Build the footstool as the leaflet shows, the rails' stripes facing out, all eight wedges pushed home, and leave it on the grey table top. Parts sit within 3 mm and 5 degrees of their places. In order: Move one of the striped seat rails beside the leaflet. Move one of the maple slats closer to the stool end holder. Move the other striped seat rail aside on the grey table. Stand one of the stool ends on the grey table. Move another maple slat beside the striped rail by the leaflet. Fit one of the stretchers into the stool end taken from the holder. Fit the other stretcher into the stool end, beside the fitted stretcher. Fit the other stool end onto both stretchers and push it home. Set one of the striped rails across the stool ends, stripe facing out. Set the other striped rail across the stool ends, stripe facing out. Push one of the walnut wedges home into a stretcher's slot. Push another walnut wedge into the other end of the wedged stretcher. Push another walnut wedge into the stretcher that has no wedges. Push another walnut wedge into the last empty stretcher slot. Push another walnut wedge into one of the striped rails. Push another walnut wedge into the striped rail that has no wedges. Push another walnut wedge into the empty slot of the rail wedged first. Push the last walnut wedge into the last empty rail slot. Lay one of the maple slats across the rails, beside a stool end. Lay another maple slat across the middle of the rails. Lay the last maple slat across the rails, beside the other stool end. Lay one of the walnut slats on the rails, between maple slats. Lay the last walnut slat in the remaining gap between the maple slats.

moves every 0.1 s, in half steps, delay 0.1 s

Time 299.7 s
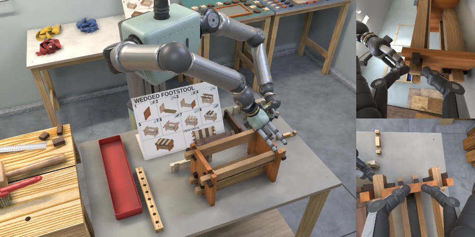C540 R586734497552586501530483406019t500481645i523603629m500518646r477603629e493628472 L586752530454489412497599489022t500521645i523399630m500481646r477400631e595700645

L467506497i500499499
L475500486r500497498e504502489
L485500484
L494500485
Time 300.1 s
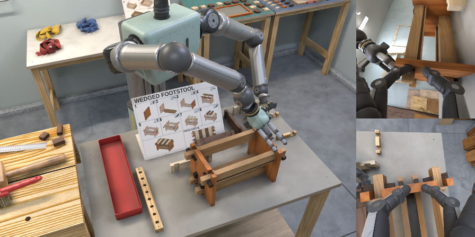C540 R586734497552586501530483406019t500481644i523603629m500518646r477603629e493628472 L580755532454488412497599489022t500521645i523398629m500481646r477399631e594701646

L498500488
L502498489
L503498491
L503498491
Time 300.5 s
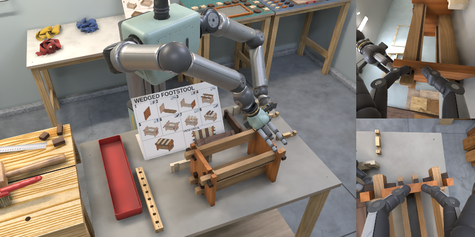C540 R586734497552586501530483406019t500481644i523603629m500518646r477603629e493628472 L580755529454488412497599489022t500521645i523398629m500481646r477398629e595701644

hold
Lm500499501
hold
L503498493
L498498502
L500496512
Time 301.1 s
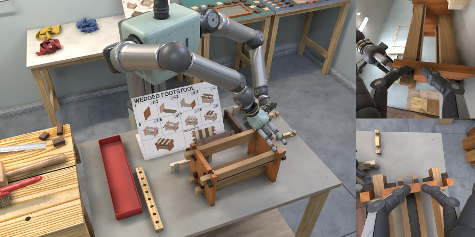C540 R586734497552586501530483406019t500481644i523603629m500518646r477603629e493628472 L580755529454488412497599488023t500521645i523398629m500481646r477398629e595702644

L513498520
L531496519
L538480496
L532466473
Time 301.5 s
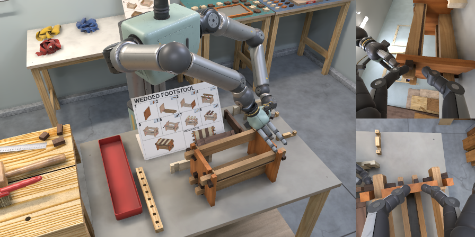C540 R586734497552586501530483406019t500481644i523603629m500518646r477603629e493628472 L584754532454489412497599489024t500521645i523398629m500480647r477398629e595700645

Rt500490504 L516476473
L502490489
hold
hold
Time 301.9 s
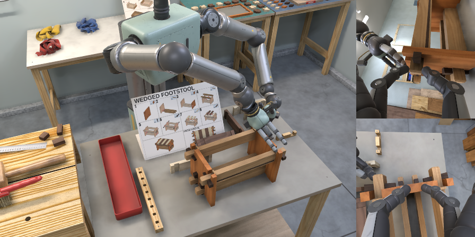C540 R586734497552586501530483406019t500481645i523603629m500518646r477603629e493627472 L588750528454489412497599489024t500521645i523398629m500480647r477397629e596699644

hold
Rt500489503
L500500498
L500502498
hold
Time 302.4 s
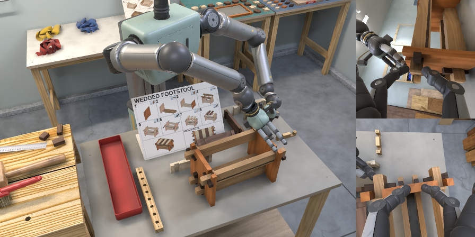C540 R586734497552586501530483406019t500482645i523603629m500518646r477603629e493628472 L588750528454489412497599489024t500521645i523398629m500480647r477397629e596699644

hold
hold
R496492501500500500500 L512474512
R496470501 L528446526
R498458500t500495501 L538424538
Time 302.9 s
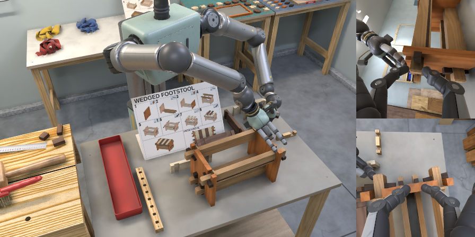C540 R586734497551586501530483406022t500478646i523603629m500518646r477603629e493627472 L589749529454489412497599489024t500521645i523398629m500480647r477397629e596698645

R496460503t500504498 L542412546
R494476503t500507498 L541414544
Rt500507498 L541420540
L533432531
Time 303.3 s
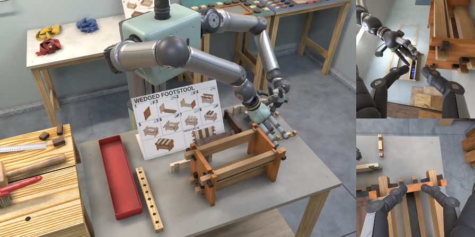C540 R586727498552586501530483406023t500477646i523603629m500518646r477603629e491623473 L600729539455489412497599489024t500521645i523398629m500480647r477397629e597681656

L524450523
L512470512
hold
hold
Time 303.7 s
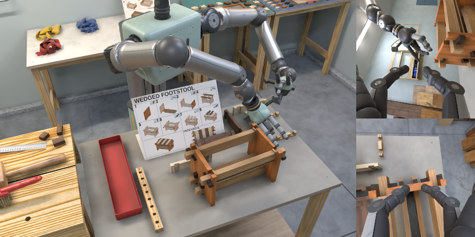C540 R586727497551586501530483406020t500480645i523603629m500518646r477603629e491623473 L605721543454489412497599489024t500521645i523398629m500480647r477397629e597676658

hold
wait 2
L496498501
L496498503
hold
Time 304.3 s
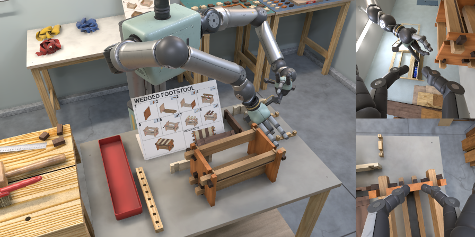C540 R586727497551586501530483406020t500480645i523603629m500518646r477603629e491623473 L605721543454489412497599489024t500521645i523398629m500480647r477397629e597676658

L496498501
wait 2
B498500496
B491501484
B481502468
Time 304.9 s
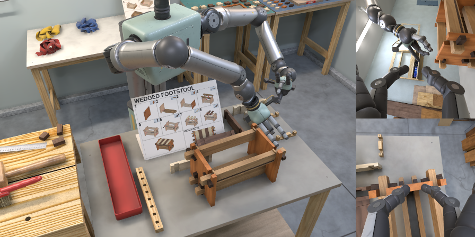C540 R585727497551586501529483406020t500480645i523603629m500518646r477603629e488623473 L604721542454489412496599489024t500521645i523398629m500480647r477397629e597676657

B471504454
B464505443
B460506434
B458506431
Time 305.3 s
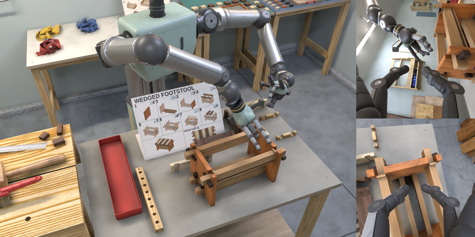C540 R564727492551586493515483403020t500480645i523603629m500518646r477603629e461622485 L589720534441489420495599489024t500521645i523398629m500480647r477397629e600676648

B460506434
B464505441
B472504452
B480502465
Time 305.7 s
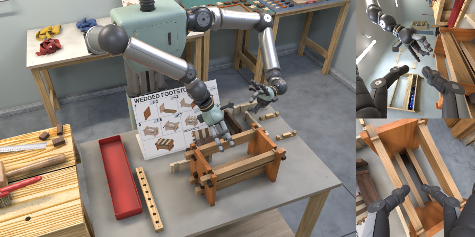C540 R538727491549586484498483401020t500480645i523603629m500518646r477603629e441623498 L571720528428489431493599490024t500521645i523398629m500480647r477397629e601676639

B490501482
R499500496
hold
hold
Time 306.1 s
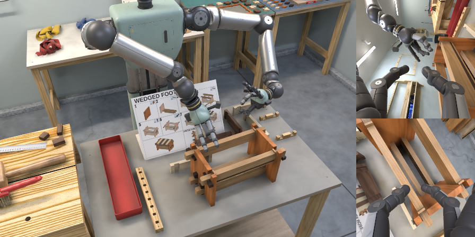C540 R529727491548586481492483402020t500480645i523603629m500518646r477603629e432623505 L564721526424489436493599491024t500521645i523398629m500480647r477397629e601677634

hold
hold
hold
hold
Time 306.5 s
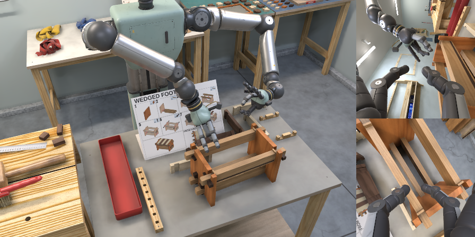C540 R529727490548586481492483402020t500480645i523603629m500518646r477603629e432623505 L564721525424489436493599491024t500521645i523398629m500480647r477397629e601676635

hold
hold
R492498501502502500500t500499500
R467502499510516496500t500497500m500504500
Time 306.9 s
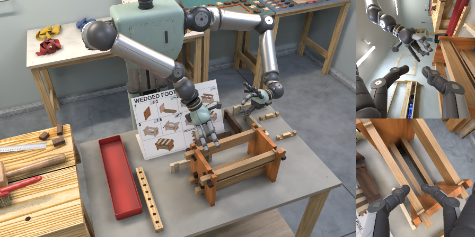C540 R529727490548586481492483402020t500480645i523603629m500518646r477603629e432623505 L564721525424489436493599491024t500521645i523398629m500480647r477397629e601676635

R441506497521530493500
R427510497531544489500m500503500
R425512498535552490500
R433514500539554492500t500499500
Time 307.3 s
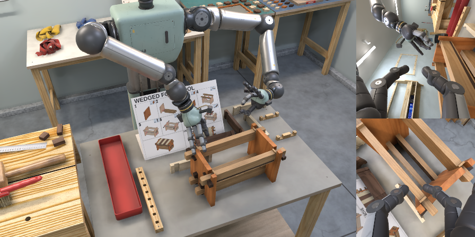C540 R519728490549586483471498404026t500478645i523603629m500521647r477603629e420625501 L564721526424489436493599491024t500521645i523398629m500480647r477397629e601676635

R440512503541556491500
R446514502542554495500
R450514502542552497500e452526491
R452516502544552499500e456526493
